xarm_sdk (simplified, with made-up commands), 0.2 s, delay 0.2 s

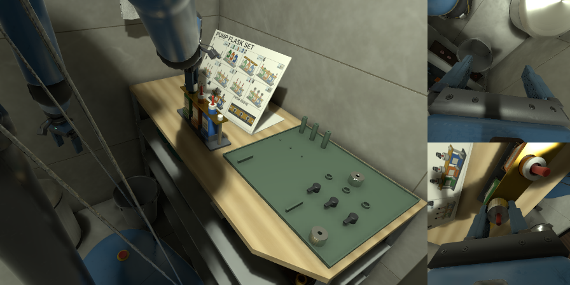R 527 171 861, 0 0 -100, -91 -43 0, 37. L 143 510 607, 0 0 -100, -30 95 0, 94. Base. Camera -111 -480 1290, 61 51 -61, 66 -75 2
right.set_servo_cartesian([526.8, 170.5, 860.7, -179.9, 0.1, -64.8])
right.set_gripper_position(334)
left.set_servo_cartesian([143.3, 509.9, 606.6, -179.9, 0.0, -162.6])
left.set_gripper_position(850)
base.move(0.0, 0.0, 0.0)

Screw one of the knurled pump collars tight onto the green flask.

right.set_servo_cartesian([526.8, 169.7, 858.2, -180.3, -0.2, -115.2])
right.set_gripper_position(259)
left.set_servo_cartesian([143.5, 509.8, 606.6, -180.0, 0.0, -162.6])
